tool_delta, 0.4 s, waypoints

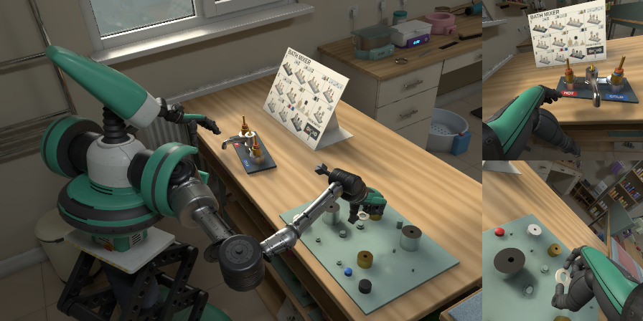R 268 842 853, -1 100 -1, 81 1 58, 19, tips 17 22 107, 17 68 108, 7 44 67, -10 41 60, -22 41 54. L -218 854 1362, 36 89 -29, -70 5 -72, 96, tips 15 12 123, 21 -106 124, 4 -106 125, -13 -107 122, -28 -104 102. Base. Camera 927, -6 58 81, 100 10 0

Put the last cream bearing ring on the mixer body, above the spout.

R605505484502501476485t499503499i500496499m500500499r500501498l500500498 L500500500 B500500500
